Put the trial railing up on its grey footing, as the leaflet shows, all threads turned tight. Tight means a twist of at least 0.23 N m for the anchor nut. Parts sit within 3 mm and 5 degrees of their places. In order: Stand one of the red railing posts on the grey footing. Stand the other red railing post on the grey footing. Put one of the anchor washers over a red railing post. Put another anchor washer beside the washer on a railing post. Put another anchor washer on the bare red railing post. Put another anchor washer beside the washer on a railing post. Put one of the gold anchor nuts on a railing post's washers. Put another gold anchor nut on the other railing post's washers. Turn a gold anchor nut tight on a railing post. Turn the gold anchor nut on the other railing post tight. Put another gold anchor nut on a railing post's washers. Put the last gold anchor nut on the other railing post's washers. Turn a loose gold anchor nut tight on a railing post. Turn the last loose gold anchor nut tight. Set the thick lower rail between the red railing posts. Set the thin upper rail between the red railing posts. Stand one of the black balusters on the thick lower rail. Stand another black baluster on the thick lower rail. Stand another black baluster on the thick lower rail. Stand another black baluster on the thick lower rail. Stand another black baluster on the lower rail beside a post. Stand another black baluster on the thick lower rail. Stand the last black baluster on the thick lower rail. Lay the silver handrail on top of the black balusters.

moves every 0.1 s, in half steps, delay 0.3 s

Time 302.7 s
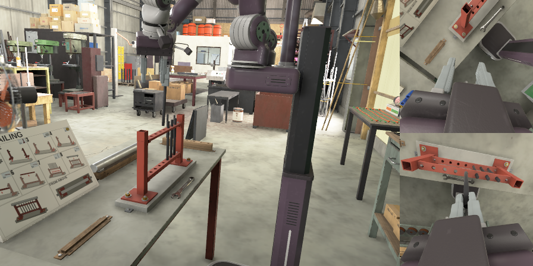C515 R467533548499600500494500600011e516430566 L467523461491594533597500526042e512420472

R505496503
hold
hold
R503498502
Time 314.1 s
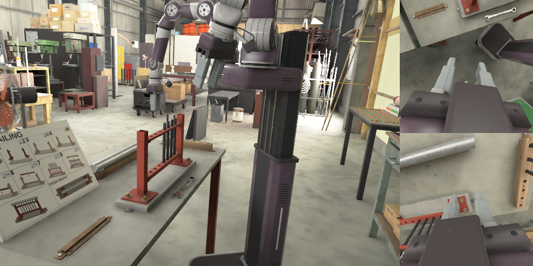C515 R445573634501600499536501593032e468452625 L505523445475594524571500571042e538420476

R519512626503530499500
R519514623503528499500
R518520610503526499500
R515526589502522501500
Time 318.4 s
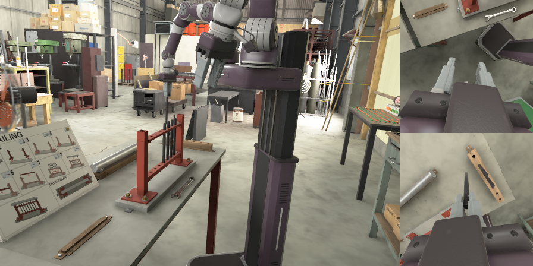C515 R454560675500600501568500573011e483446647 L505523445476594524571500571042e538420476

R503398423497488501500
R504410411497486501500
R503424398498484499500
R503444387498484499500
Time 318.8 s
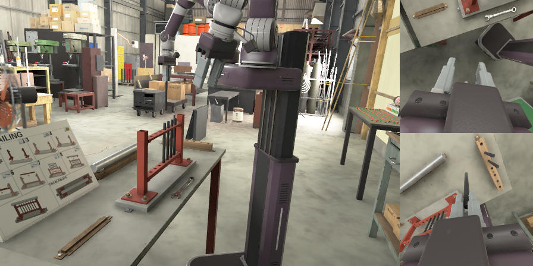C515 R455536659500600501562500579011e490427631 L505522445476594524571500571042e538420476

R503462380497482501500
R504480375497482501500
R506490372497482501500
R505496374497480501500
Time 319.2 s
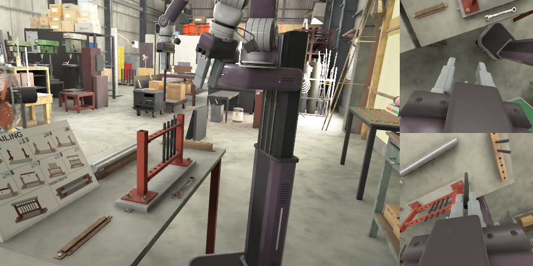C515 R456519634500600501551499586011e500415616 L505523445476594524571500571042e538420476

R506498372497480501500
R505498374497482501500
R505498374496482499500
R506500372496480499500
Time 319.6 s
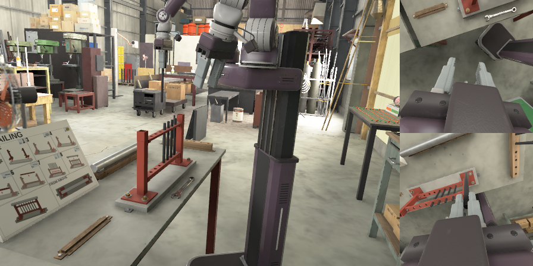C515 R456518606499600501538499592011e505412604 L505523445476594524571500571042e538420476

R506502372497480501500
R505506374497482501500
R506512372497480501500
R507518375496480499500
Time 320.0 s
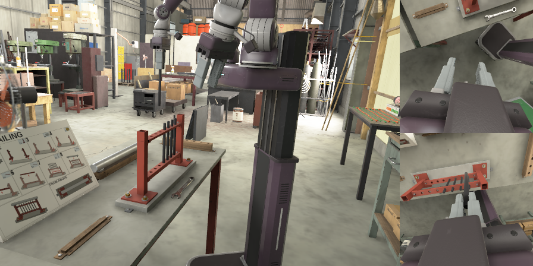C515 R457518582499600501526499596011e504412594 L505523445476594524571500571042e538420476

R506522376496482499500
R506528376497482501500
R507534382497482501500
R506534394497484501500
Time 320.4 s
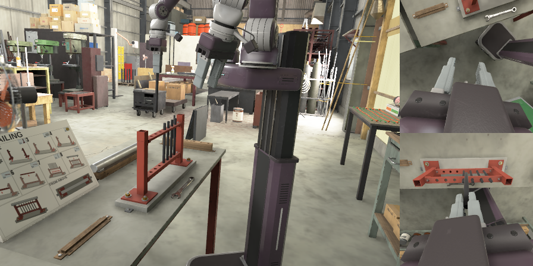C515 R458522551499600501510499599011e500416581 L505523445476594524571500571042e538420476

R506532412497486501500
R504528440497490501500
R503522466497494501500
R503510488
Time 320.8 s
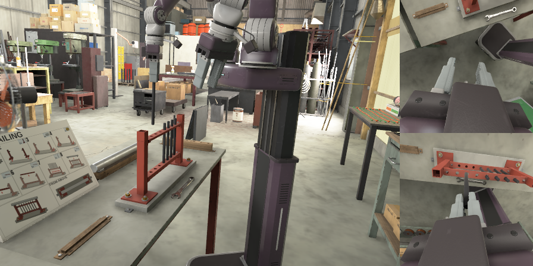C515 R459529526499600501498499600011e495426565 L505523444476594524571500571042e538420476

R503502499
hold
hold
hold
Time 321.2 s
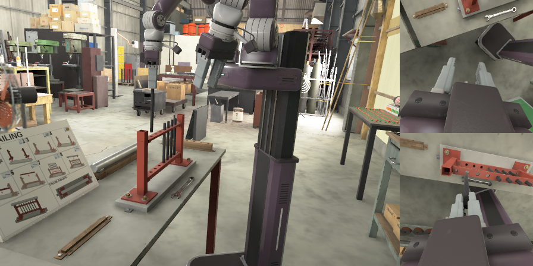C515 R459533519499600500494500600011e493431559 L505523445476594524571500571042e538420477

hold
hold
R502496504
hold
R502498504
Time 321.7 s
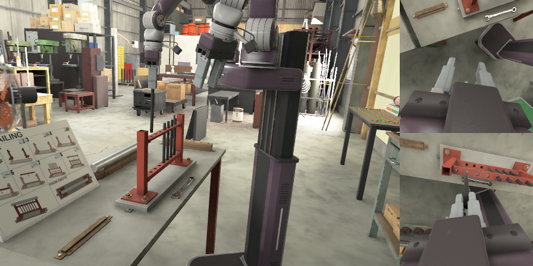C515 R459533519499600500494500600011e493431559 L505523444476594524571500571042e538420476

R502498504
hold
R501502506
R500510507
R500514507501500498500
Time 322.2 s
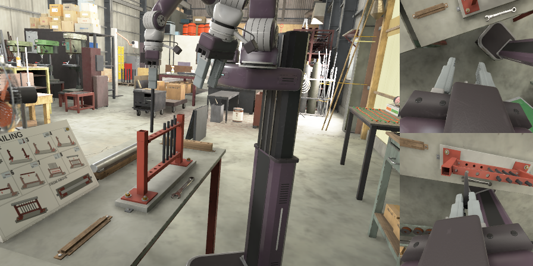C515 R459533519499600500494500600011e493431559 L505523445476594524571500571042e538420476

R501512506
R502510504
R502510504
R502516504
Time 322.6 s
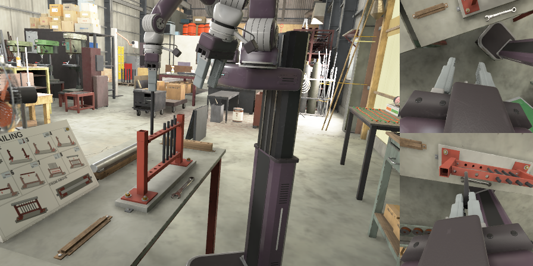C515 R459536520500600501494499600011e492432558 L505523445476594524571500571042e538420476

R502526504
R501542503
R501562503
R502574504
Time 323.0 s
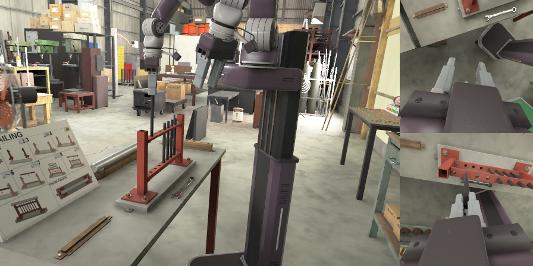C515 R459540520500600500494500600011e491434557 L505523445475594524571500571042e538420476

R502576504
R504574505
R504570505
R505560503
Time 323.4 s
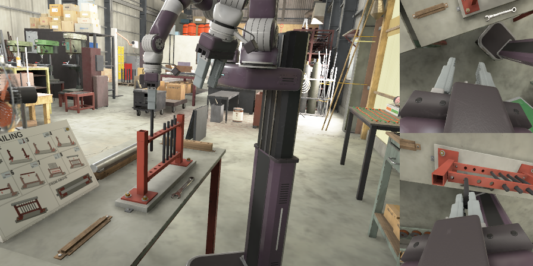C515 R458555520500600500494500600011e488443553 L505523444476594524571500571042e538420476

R502544504
R502524504
hold
hold
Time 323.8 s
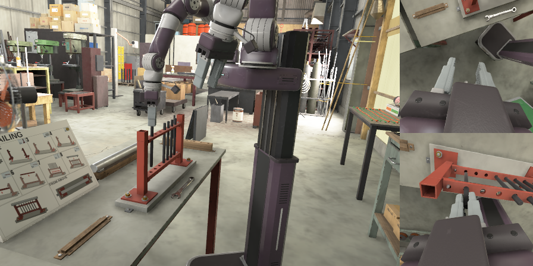C515 R459570520500600500494500600011e484454549 L505523444476594524571500571042e538420476

hold
R502500504
R502504504
R501506503499500497500
R501506503
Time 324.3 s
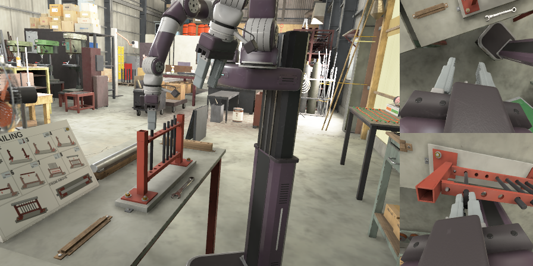C515 R459572520500600500494500600011e484457549 L505523444476594524571500571042e538420477

R501506503
R501506503
R501506503
R502508504
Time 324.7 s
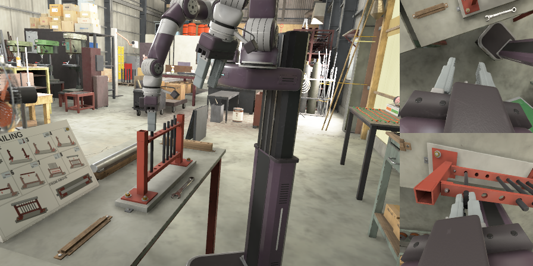C515 R458573519501600500494500600011e483459548 L505523444476594524571500571042e538420476

R503506502
R503506502
R501506503
R501506503
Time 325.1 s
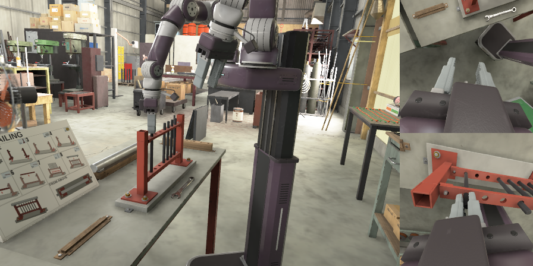C515 R458576520501600500494500600011e483460548 L505523444476594524571500571042e538420476

R502504504
R502498504
hold
hold
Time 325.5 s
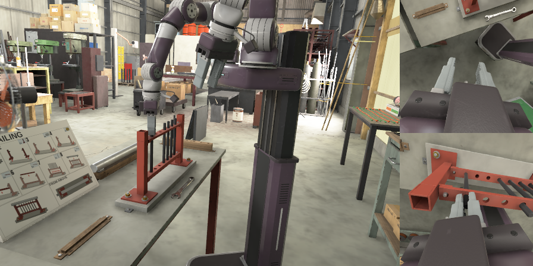C515 R458577519501600500494500600011e482462548 L505523445476594524571500571042e538420476

hold
hold
hold
R503498502500500500513
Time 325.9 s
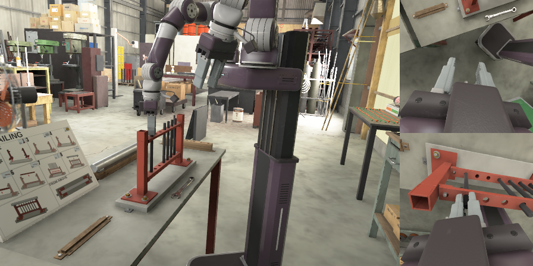C515 R458577519501600500494500600011e482462548 L505523444476594524571500571042e538420476

hold
hold
hold
hold
hold
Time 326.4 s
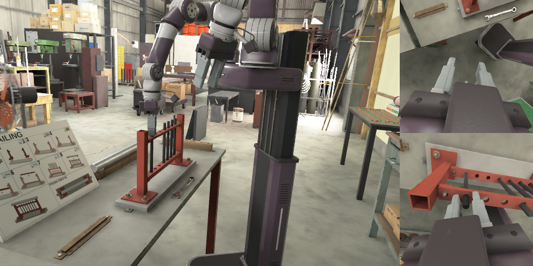C515 R458577520501600500494500600024e482462548 L505523444476594524571500571042e538420476

R501470503
R498442511502500501508
R487440549502506501500
R473452590500514500500
R466464612500516500500
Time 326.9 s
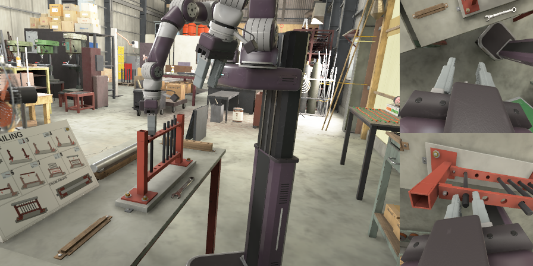C515 R458575519501600500494500600024e483459548 L505523444476594524571500571042e538420476

R463472620500516500500
R468476620503518499500
R475478623503518499500
R484482624502518501500
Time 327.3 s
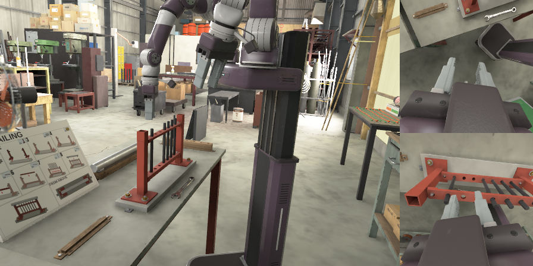C515 R453564536500600499502501600032e480447559 L505523445475594524571500571042e538420476

R490486626502520501500
R497492628503520499500
R504494630503520499500
R510496629503518499500
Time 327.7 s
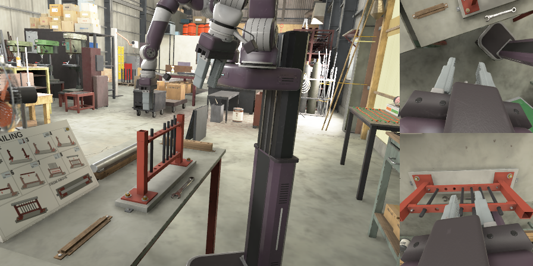C515 R447559562500600499516501599032e476440576 L505523444476594524571500571042e538420476

R513500629503518499500
R514500627504520501500
R514498627503520502500
R514498627502518501500
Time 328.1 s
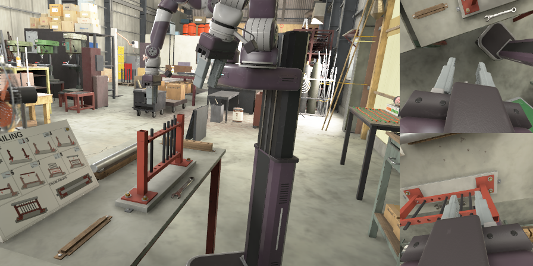C515 R448558590501600499530501595032e474437594 L505523445475594524571500571042e538420476

R517502629503518499500
R520506629503520499500
R525512625503520499500
R534520622503518499500
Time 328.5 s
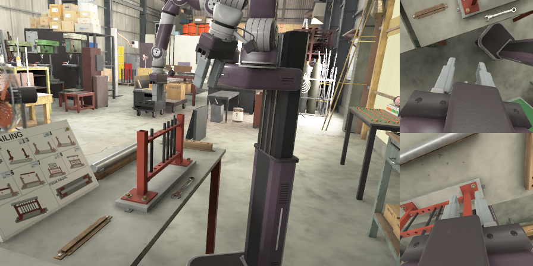C515 R450558614500600499542501591032e475437613 L505523445475594524571500571042e538420476

R541528619503518499500
R547538613504518501500
R551544607504516501500
R555548604503516499500
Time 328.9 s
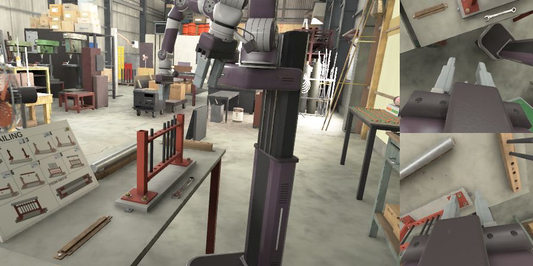C515 R455561644500600498556501583032e479440631 L505523445475594524571500571042e538420476

R556554600503516499500
R549556585503514499500
R539552564503510499500
R525544541503508499500
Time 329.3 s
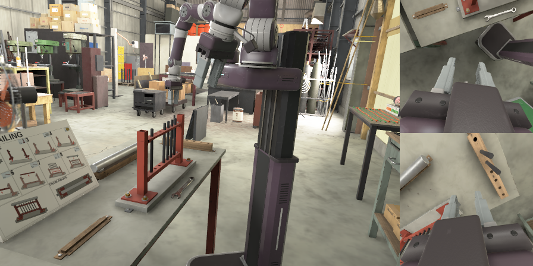C515 R464569665499600499565501576032e485450648 L505522445475594524571500571042e538420476

R513534521
R506518506
hold
hold
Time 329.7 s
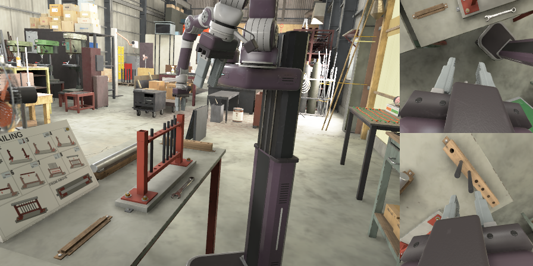C515 R474581682499600499572501569032e490462659 L505522445475594524571500571042e538420476

hold
hold
hold
hold
